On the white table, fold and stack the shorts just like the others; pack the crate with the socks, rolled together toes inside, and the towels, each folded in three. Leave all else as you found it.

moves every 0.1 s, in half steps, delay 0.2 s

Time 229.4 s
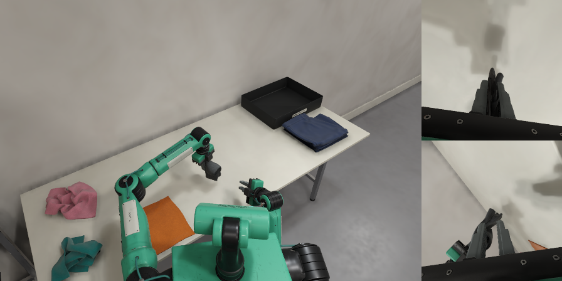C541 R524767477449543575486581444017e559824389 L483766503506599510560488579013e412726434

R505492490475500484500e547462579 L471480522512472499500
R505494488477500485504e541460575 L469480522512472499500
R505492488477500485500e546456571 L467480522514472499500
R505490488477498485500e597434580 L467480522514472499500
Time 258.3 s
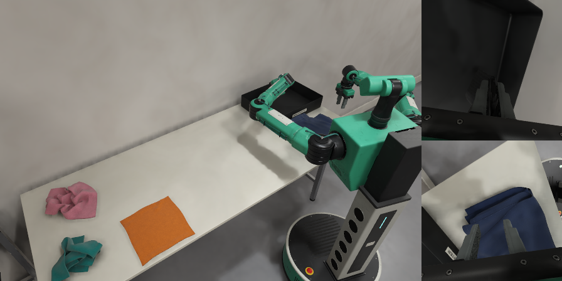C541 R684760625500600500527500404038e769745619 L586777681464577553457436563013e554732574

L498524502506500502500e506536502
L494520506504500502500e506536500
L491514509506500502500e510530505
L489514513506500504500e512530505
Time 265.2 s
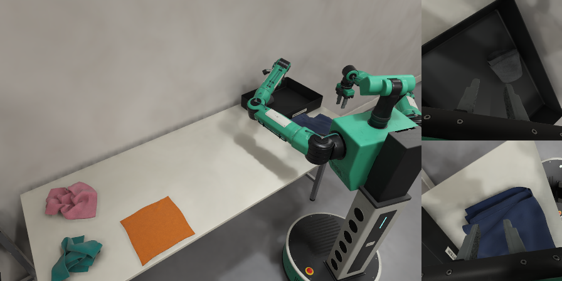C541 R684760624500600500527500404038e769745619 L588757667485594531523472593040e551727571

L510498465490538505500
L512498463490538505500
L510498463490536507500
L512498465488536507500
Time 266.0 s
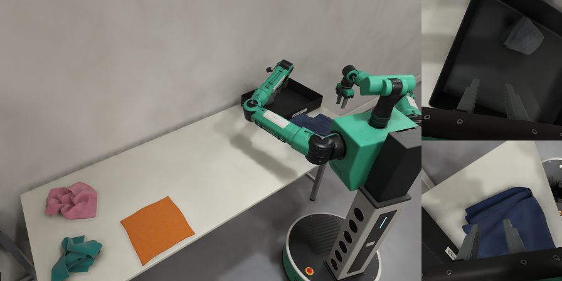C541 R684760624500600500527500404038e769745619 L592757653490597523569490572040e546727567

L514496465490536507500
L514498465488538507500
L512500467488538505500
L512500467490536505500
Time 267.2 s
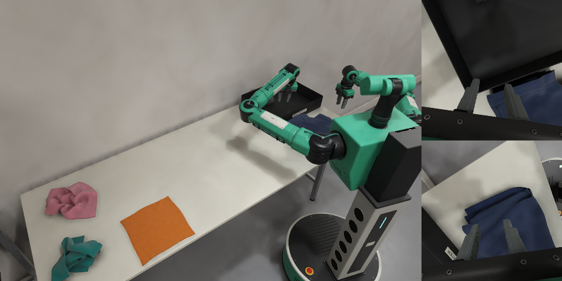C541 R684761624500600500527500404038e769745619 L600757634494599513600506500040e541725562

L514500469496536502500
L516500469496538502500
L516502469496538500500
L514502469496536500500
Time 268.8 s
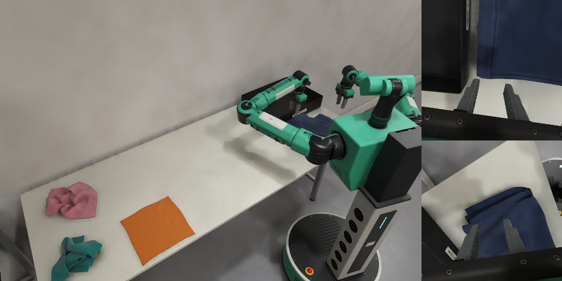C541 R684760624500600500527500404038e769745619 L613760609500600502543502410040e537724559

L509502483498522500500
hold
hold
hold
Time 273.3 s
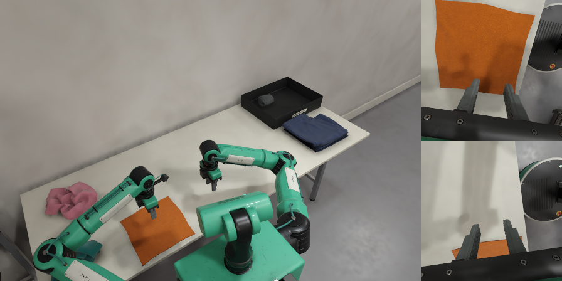C541 R486760463500600500554500416038e567745481 L426761426500600500554500416040e364725357

B488531506
B490526505
B492522504
B494517504
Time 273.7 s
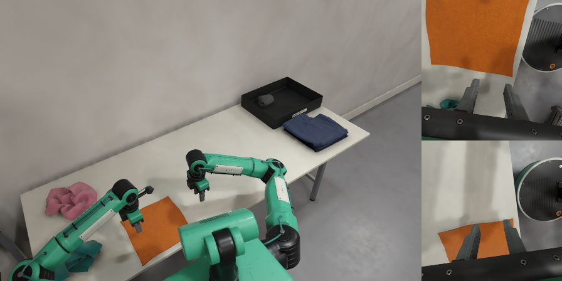C541 R475760451500600500555500417038e557745470 L415761412500600500555500417040e355725342

B495512503
B497508502
hold
hold
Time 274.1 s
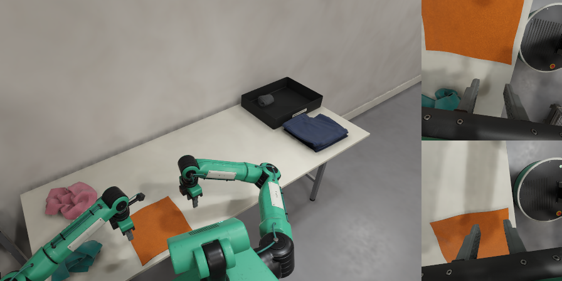C541 R470760445500600500556500417038e552745467 L410761405500600500556500417040e352725337

hold
hold
hold
hold
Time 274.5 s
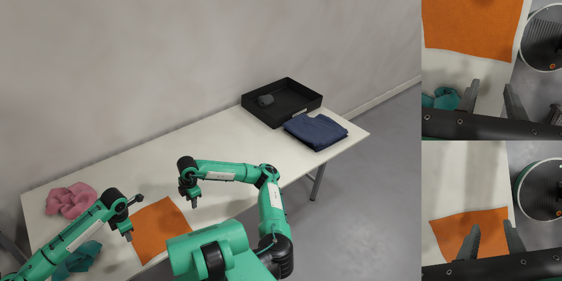C541 R469761444500600500556500417038e552745466 L410761405500600500556500417040e351725336

hold
R500502496 L502502498
R493524488e506492502 L512524497
R486546475e504482502 L522550493
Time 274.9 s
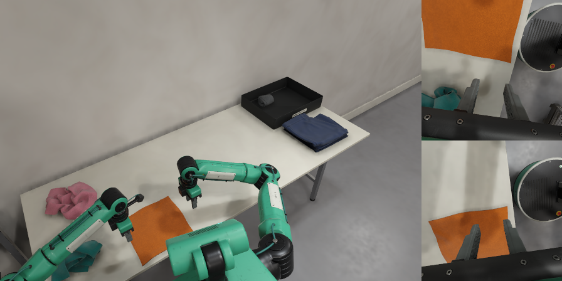C541 R469760444500600500556500417038e552745466 L410761405500600500556500417040e351725336

R484556471e504476502 L527562492
R484556473e500476502 L527558492500500500497
R486554475e502478504 L525556492
R488550475e492488501 L522554493
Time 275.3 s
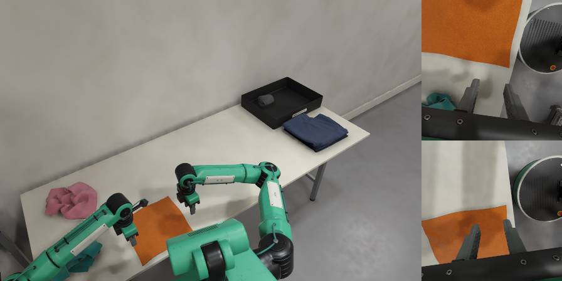C541 R466770440500600500556500417038e552741466 L414771404500600500556500417040e352730338

R489546477e488504499 L520550495
R489544479e488514499 L518546495
R491542483 L514544495
R493538488500500500497 L512540495
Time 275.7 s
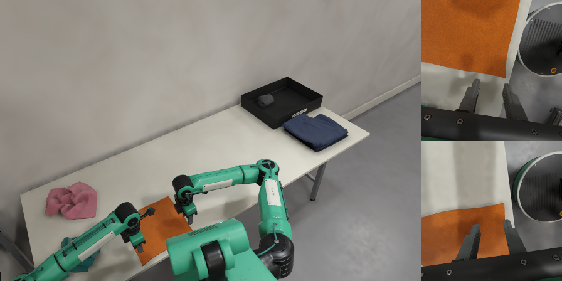C541 R464781436500600500556500417038e550740467 L419782403500600500556500417037e353736339

R497534490 L510534497
R499530492 L506530496
R500526496 L504528498
R500524498 L502526498
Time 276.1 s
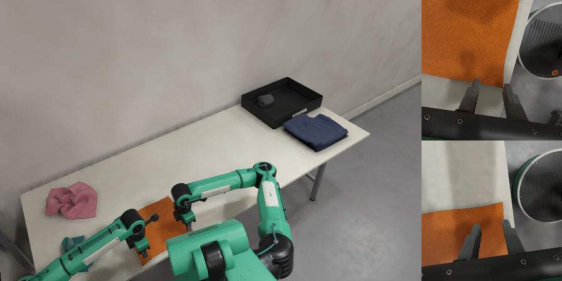C541 R462788434501600500556500417035e549743466 L421789402500600500557500418037e353740340

R500522498 L500524498
R500522498 L500522498
R502520498 L500518498
R502516498 L500516498
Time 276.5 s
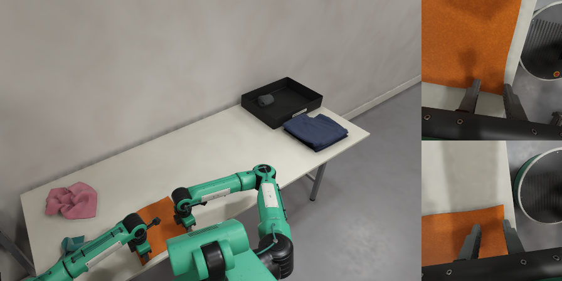C541 R462795433500600500556500417035e549747466 L421796402500600500557500417037e354744339

R502512498 L500514498
R500510498 L502512498
R500506498 L502506498502500500497
hold
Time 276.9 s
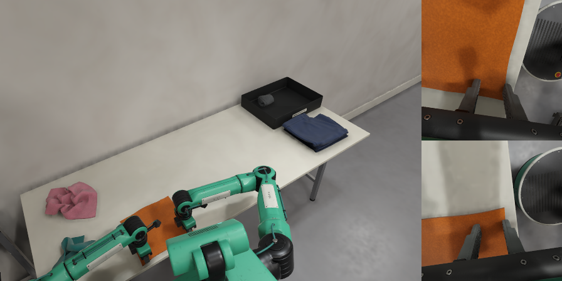C541 R462798433500600500556500417035e550748465 L421799402500600500556500417037e354746339

hold
L500502498
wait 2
R500502498
R500504498500500500495 L500502498500500500496
R500502500 L500502500
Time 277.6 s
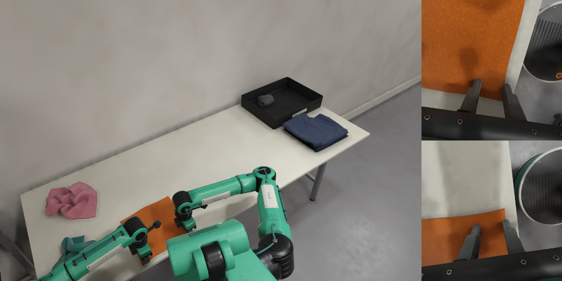C541 R462799433500600500556500417035e550749465 L421800402500600501556500417034e354746339

R500502502500500500495 L498502502498500500490
R498502502 L498502502498500500495
R498502504500500500496 L498502502500500500497
R498502504 L498502504
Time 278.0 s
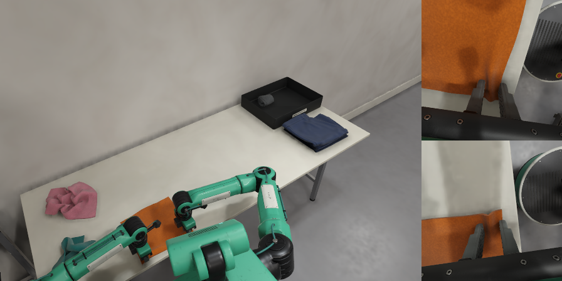C541 R462799433500600500556500417026e550749465 L421800403500600500556500417023e354746339

R498502504500500500495 L498502504500500500495
L498502504
R498502504500500500496 L498502502500500500495
L496502502
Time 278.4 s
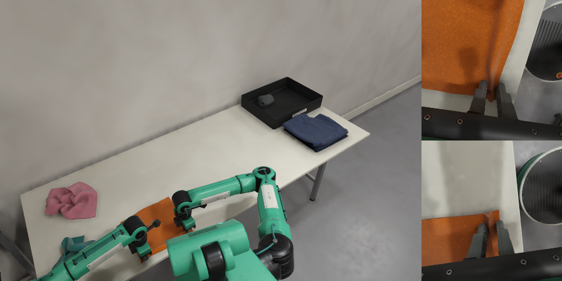C541 R461799434500600500556500417017e549749465 L420800403500600500556500417017e354746339

R498502504500500500497 L496502502500500500497
L498502504
R498502504500500500497 L498502504500500500497
R498502504
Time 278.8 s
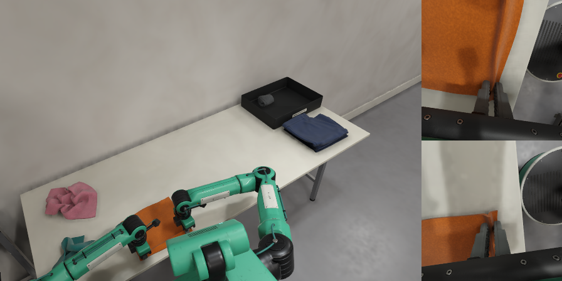C541 R461799435500600500556500417009e549749465 L420800404500600500556500417008e354746339

R498502504 L498502502
L496502504
R498502502
L498502502500500500490
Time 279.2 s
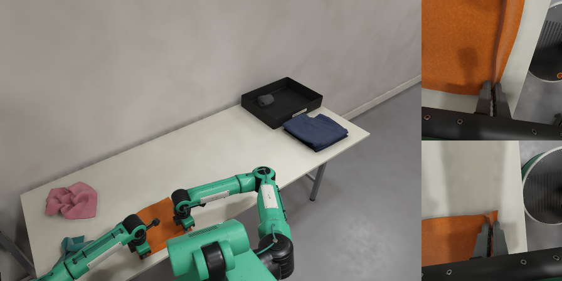C541 R460799436500600500556500417005e549749465 L419800405500600500556500417005e354746339

R500502502
hold
hold
hold
R500494502496500498500 L498496500496500498500
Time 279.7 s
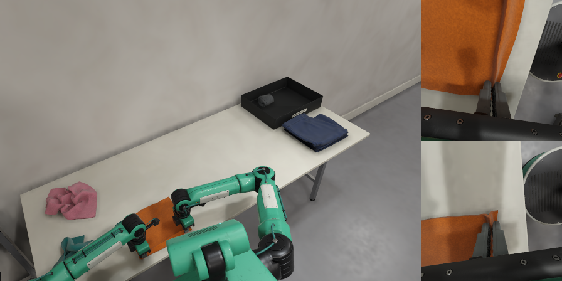C541 R460799436500600500556500417005e549749465 L419800405500600500556500417004e354746339

R498486504492500494500 L498488502492500496500
R496482506491500491500 L496482504490500493500
R496478504490500493500 L496478504488500493500
R496478506488500493500 L496478506488500493500
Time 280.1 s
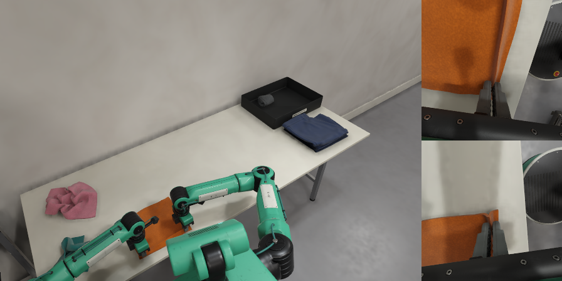C541 R459797437504600495556494417005e547748466 L419798406503600495556494417004e354745340

R496478508488500493500 L496480508489500491500
R494480508487500491500 L493480510487498489500
R493480510485500489500 L493480510483500489500
R491480511483500487500 L491480511483500489500e509492519
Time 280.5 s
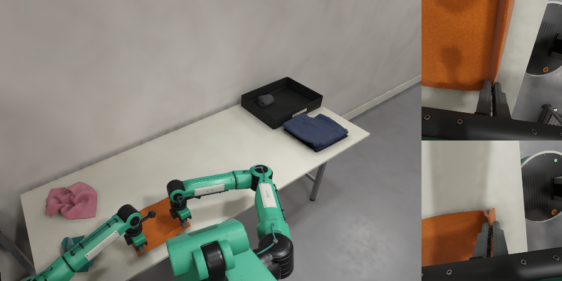C541 R458793439509599487555484418005e545746466 L417794408509599487555484418004e355744342

R491482515481500487500 L489480513481500487500e509492519
R489484515481500487500e468484500 L489484513481500487500
R489488515481500487500e470472502 L491488513481500487500
R491492513483500489500e472472502 L491494513483500489500e515500523
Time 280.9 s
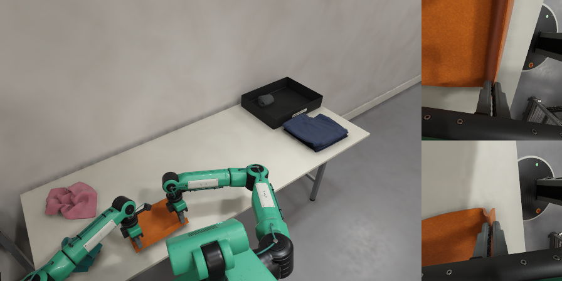C541 R456789441517595475554470421005e541746466 L415790411517595475553470421004e356742345

R491500513485500489500e470484500 L491500513485500489500e515498523
R491502515485500489500e468490498 L489500513485500489500e515492523
R489504515485500489500e466494496 L489504513485500489500e515494523
R491506511485500489500e466496496 L491506513485500489500e516490525
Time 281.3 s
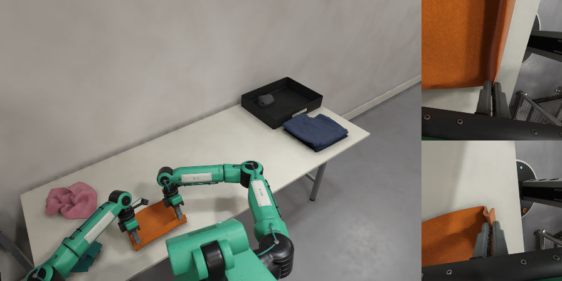C541 R454789445526589462550454426005e534740466 L413790414526589462550454426004e360741351

R493506510485500491500e468496496 L493506512485500491500e518494527
R493506510488500493500e470496496 L493506510487500491500e518498525
R493508510492500494500e472494494 L494508508490500493500e515494523
R496510508492500494500e472496494 L494508508492500496500e513496517
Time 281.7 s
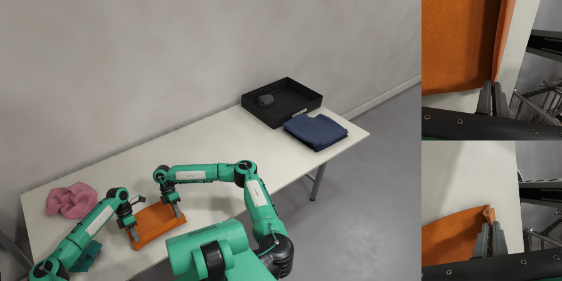C541 R452790448531583453547444432005e529739465 L411791417531583454547444431004e362740354

R496510506492500494500e474498494 L494510506492500496500e515498519
R496512506492500496500e474498494 L496512506492500494500e515498519
R496512504492500496500e474500494 L496512504492500496500e515498519
R500508502 L500508502e511498513
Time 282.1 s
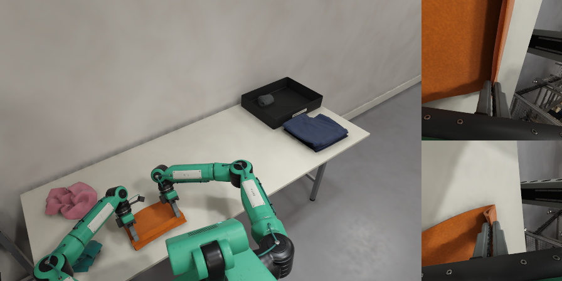C541 R451792450535579449544438435005e525738465 L410793419535579449544438435004e364739358

Le507504508
hold
R500498498 L500498496
hold
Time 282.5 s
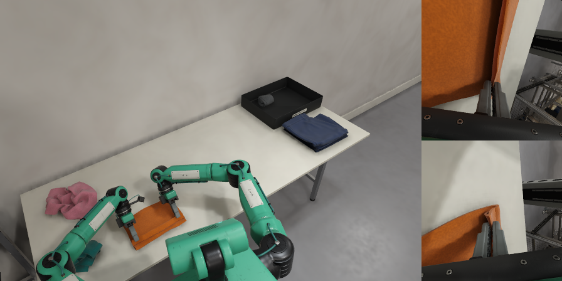C541 R450794451536576447543436437005e522737464 L409795420536577447543436436004e366738360

hold
hold
L498498498
hold
hold
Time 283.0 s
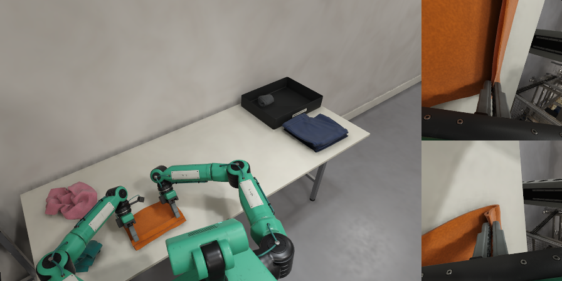C541 R450794451536577447543436437005e522738464 L409795420536577447543436436004e366738360

hold
R502498498500500500506 L502500496500500500510
Re490494499 L502498496500500500507
hold
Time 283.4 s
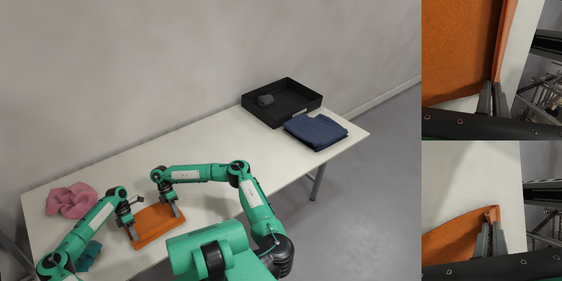C541 R450794451536577447543436437011e522738464 L409795420536577447543436436008e366738359

hold
R502498496500500500506 L502498498500500500506
L502498498
hold
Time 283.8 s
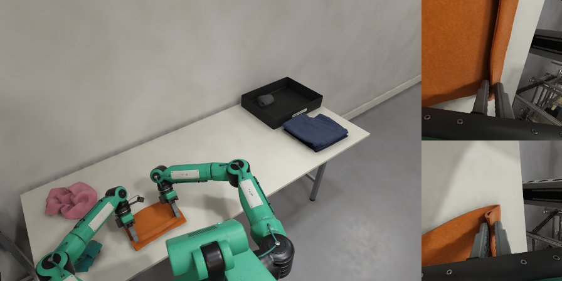C541 R450794450536577447543436437017e522736464 L409795420536577447543436436017e366739359

hold
R500498500502500500500
R498498502506500504500 L498500502506500504500
R496498506511498509504 L494500508512500507503
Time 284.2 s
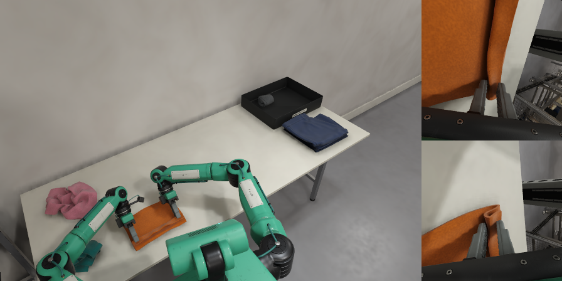C541 R450794450536577447543436436017e522736464 L409795420536577447543436436017e366739359

R493500512513500509500 L491498511513500509500
R491500513513500509500 L491498513513500509500
R489500517513500509500 L489500515513500509500e500486500
R489498517513500509500 L489500515513500509503
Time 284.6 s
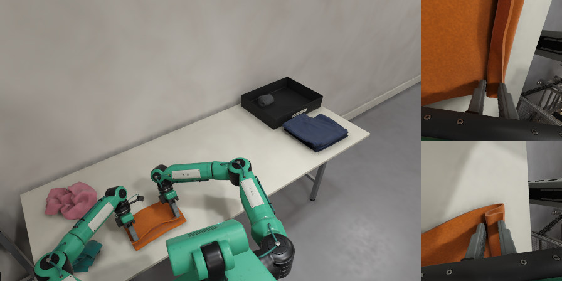C541 R449794452532582453546443432021e523735465 L408795422532582453546443432020e365738359

R489500517515500509500 L489498515513500511500
R489500515515500509503 L489500515515500511500
R487500517513500511500 L487500517515500509500
R487500517513500511500 L487500517513500509500
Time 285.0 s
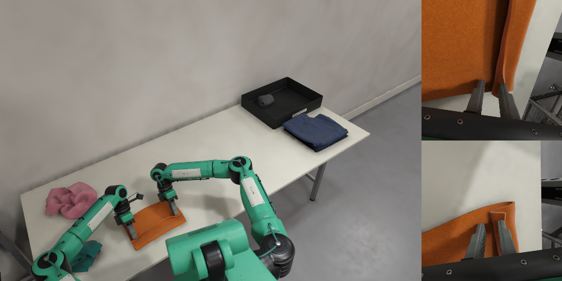C541 R446794457526589463550455426024e524732465 L405795426525589462550455426023e364734358

R487500517513500511500 L487498519513500509500
R487498517513500509500 L487498519513500511503
R487498519515500509500 L487498517515500511500
R487498517515500509504 L487498517515500509500
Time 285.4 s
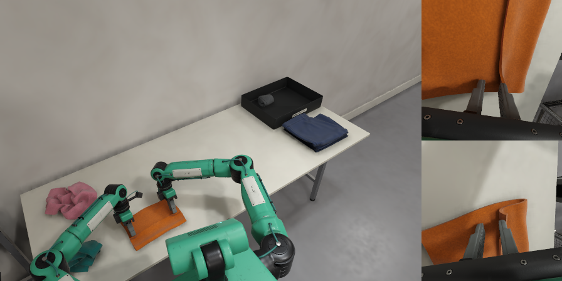C541 R443795461519594471553465423024e525731465 L402796430519594472553466422026e364733357

R489494517513500509500 L487496517513500509500
R489490517513500511500 L487490517513500509503
R489484517513500511500 L489484517513500509500e500484502
R489480517513500509500 L489478515513500509500e500482502
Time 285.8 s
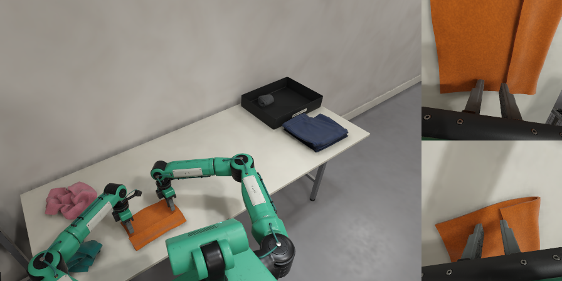C541 R440794465513597481555477420028e526729465 L399795434513597481555477419029e363731356

R489476515513500509500 L489476515513500509500e500482500
R489478513511500509503e498484500 L489478513511500509500
R496486508508500504500 L496486508
L500492502504500502500
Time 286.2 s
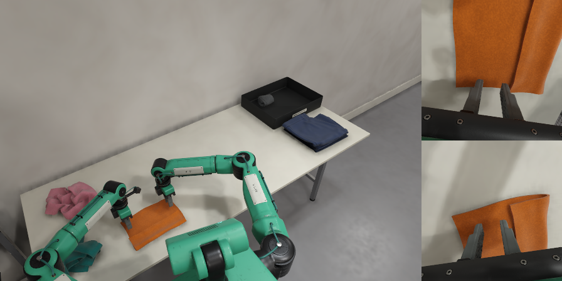C541 R438790468507599489556487418028e527726465 L397791437508599489556487418029e362727356

hold
hold
hold
hold
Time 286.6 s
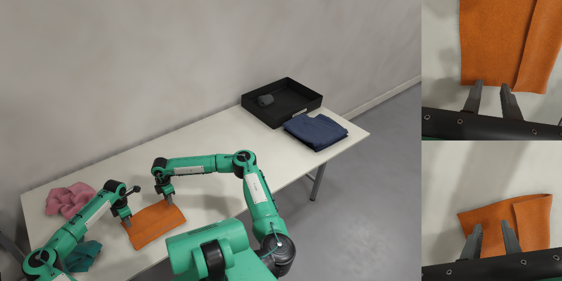C541 R438789469506599492556490418031e528724466 L396790438506599492556490418029e362726355

R500498498
L500498498500500500503
R494502506502500502500 L496502506502500502500
R487504515506500504503 L489506515506500504500
R483508521508500504500 L487510519508500504500
R483510521508500504500 L487510519508500504504
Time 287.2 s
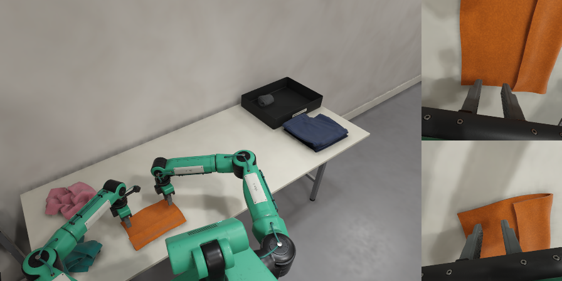C541 R437790470505600492556491418031e527725465 L396791439505600493556491418032e362726356

R485510515508500506500 L489510515508500506500
R489510511510500507500 L491512513508500506500
R496514506 L496512508506500504500
R498516504502500502503 L498514504504500502500
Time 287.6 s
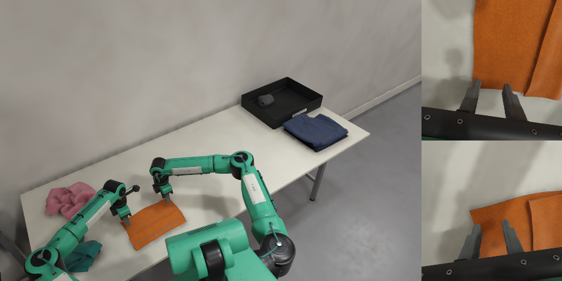C541 R433792474501600498556498417034e525726465 L393793443501600498556498417036e363727357

R500516502 L498516502
R500518500 L498518500
R500520498 L500518500
R500520498 L500518498
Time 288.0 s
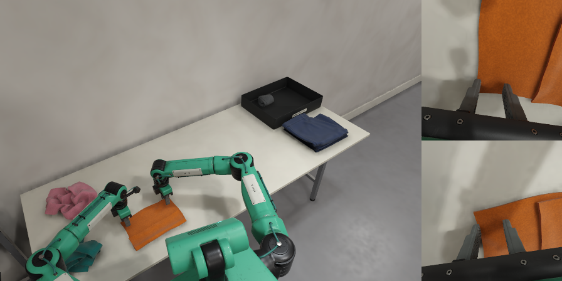C541 R433795475500600500556500417037e525727465 L392796444500600500556500417036e363728357

R500514498 L500512498
R502506498502500500497 L500504498
hold
hold
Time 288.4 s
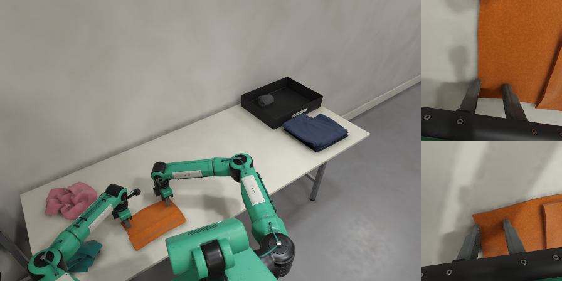C541 R432798475500600500556500417037e525729465 L392800445500600500556500417036e363730357

hold
hold
R502504498500500500497 L502502498500500500494
R502504496500500500490 L502502496500500500490
R504504494 L502502494
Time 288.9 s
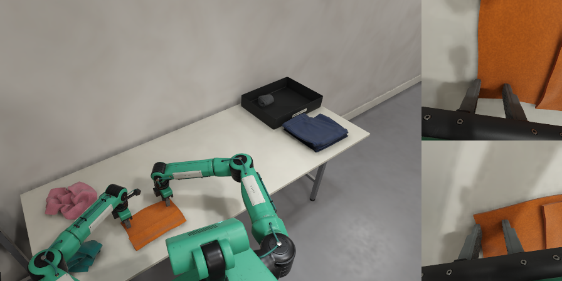C541 R432798475500600500556500417031e525729465 L392800445500600500556500417036e363731357

R504504494500500500497 L502502494500500500495
R504504494 L504502492
R504504494500500498496 L504502492500500500496
R506504492
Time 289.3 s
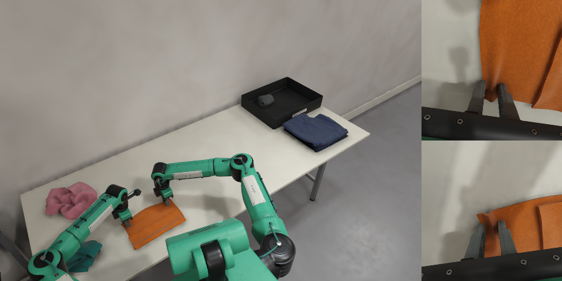C541 R433798475500600500556500417021e525729465 L393800444500600500556500417021e363731357

R504504492500500500495 L504502494500500500495
R504504494 L504502494
R504504494500500500497 L504502494500500500497
R506504492 L504502494
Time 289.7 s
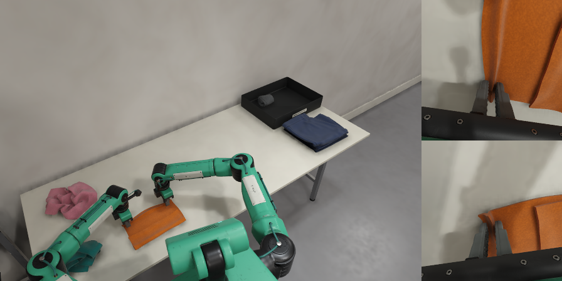C541 R433798474500600500557501417012e526729465 L393800443500600500556500417012e363730356

R506504492498500500497 L504502492500500500497
L504502492e500496500
R504504494 L504502494
R506504494 L504502494
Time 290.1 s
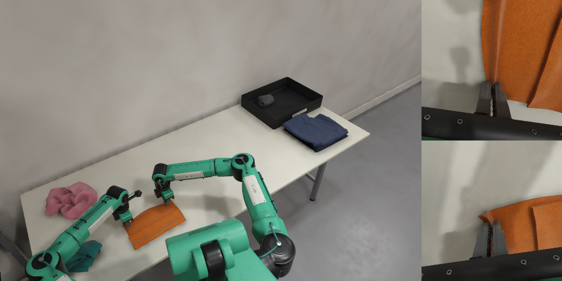C541 R434798473499600500557500418005e527729465 L394800442500600501556501417004e362730356

R506504494
R504504494500500498490 L502502494498500500490
hold
hold
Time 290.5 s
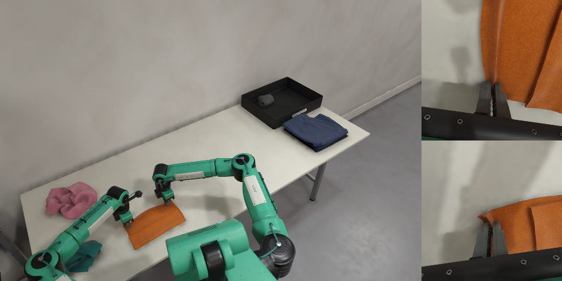C541 R434798473499600500557500418004e527729466 L394800442500600501556501417004e362729355

hold
R504494496504500502500 L502494496504500502500
R506486492508500506500 L504486494510500505500
R507480490511502509500 L505478490512500507500
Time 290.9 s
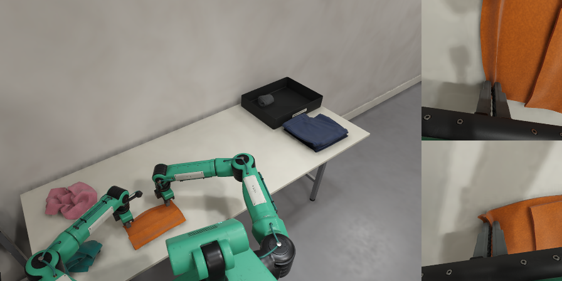C541 R434798472500600501557501418004e527729466 L395799442499600501556501417004e362729355

R507476488511500509500e514482503 L507476488512500507500
R509474487512500507500e516480501 L509476489512500507500
R509476487512500507500e516480501 L509478487511500509500
R511478485513500509500e518486501 L509478483513500511500
